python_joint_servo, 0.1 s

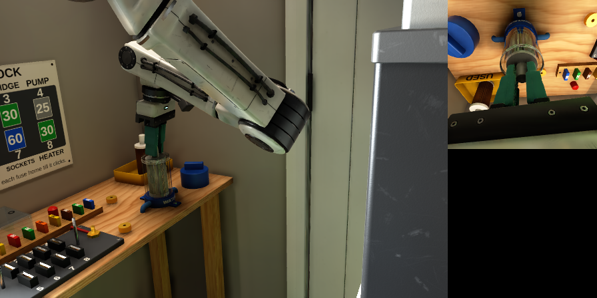R joints -49 -49 82 133 54 -102 -7, 526 -335 139, 17 1 -98, -9 100 0, 17. Torso joints 506. Base. Camera -60 367 405, 47 -83 -29, -88 -48 -5
arm.servo_j([-0.852, -0.846, 1.431, 2.327, 0.951, -1.784, -0.127])
arm.gripper.move(0.017)
torso.move(0.506)
base.move(0.000, 0.000, 0.000)

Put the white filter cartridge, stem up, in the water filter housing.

arm.servo_j([-0.857, -0.848, 1.431, 2.326, 0.954, -1.789, -0.123])
arm.gripper.move(0.034)
